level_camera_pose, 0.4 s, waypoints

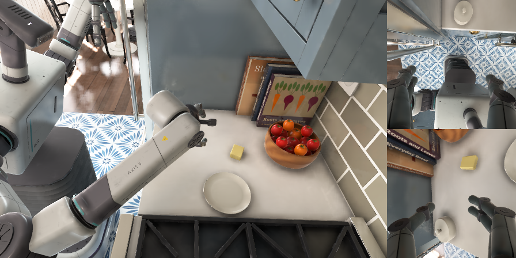R 60 493 544, 42 71 57, -3 64 -77, 63, tips 0 -40 146, 12 40 146, -12 40 146. L -261 285 742, 0 100 0, 0 0 -100, 126, tips 0 75 145, 12 -74 147, -12 -74 147. Camera 622, 5 68 74, 100 -7 0
R515623386542571557497564423063t500500500i500500500m500500500 L435571436500600500500500400126t500500500i500500500m500500500

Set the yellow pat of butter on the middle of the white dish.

R516620407553580529509529405063i500500499m500500499
